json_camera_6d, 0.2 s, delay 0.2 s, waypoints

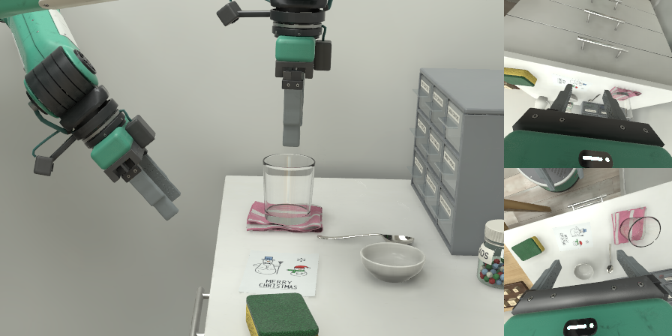R 54 -55 1105, -3 96 27, 8 -26 96, 110. L -112 43 1122, 63 74 25, -5 -28 96, 60. Camera 440, 2 -96 -28
{"right": {"position": [0.054, -0.055, 1.105], "rotation": [-0.996, -0.047, 0.075, 0.085, -0.264, 0.961], "gripper": 0.110}, "left": {"position": [-0.112, 0.043, 1.122], "rotation": [-0.774, 0.617, 0.144, -0.046, -0.281, 0.958], "gripper": 0.060}}

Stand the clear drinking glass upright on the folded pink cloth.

{"done": true}
